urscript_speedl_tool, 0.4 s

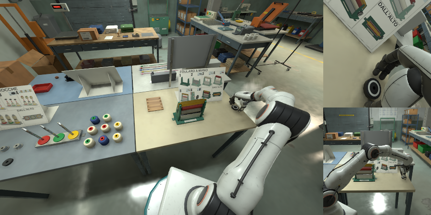R 644 688 633, 18 98 4, -21 0 98, 70, tips 21 21 176, 34 112 178, 9 112 178, -14 57 93, -30 56 84. Base. Camera 1543, 0 74 67, 100 0 0

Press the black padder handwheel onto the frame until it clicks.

speedl(in_tool([0.001, -0.001, 0.012, 0.00, 0.00, 0.00]), a=5)
rq_move(125)
set_thumb([0.000, 0.000, 0.000])
set_index([0.000, 0.000, 0.000])
set_middle([0.000, 0.000, 0.000])
set_ring([0.000, 0.000, 0.000])
set_little([0.000, 0.000, 0.000])
set_base([0.000, 0.000, 0.000])
